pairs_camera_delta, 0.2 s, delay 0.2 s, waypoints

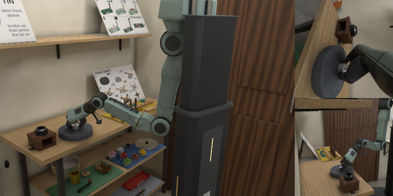R -406 157 1539, -21 53 82, -96 7 -28, 17, tips 20 32 148, 20 82 150, 8 54 75, -13 51 67. Base. Camera 1504, 2 -95 -30

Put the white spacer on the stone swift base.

position x=+0 y=+0 z=+0 rotation rx=-0.2 ry=+0.0 rz=+0.3 grip=+1 thumb thumb_x=+0 thumb_y=-1 thumb_z=+0 index index_x=+0 index_y=+1 index_z=+0 middle middle_x=+0 middle_y=+0 middle_z=+0 ring ring_x=+0 ring_y=+0 ring_z=+0 | base forward=-1 left=+0 turn_left=+0.0
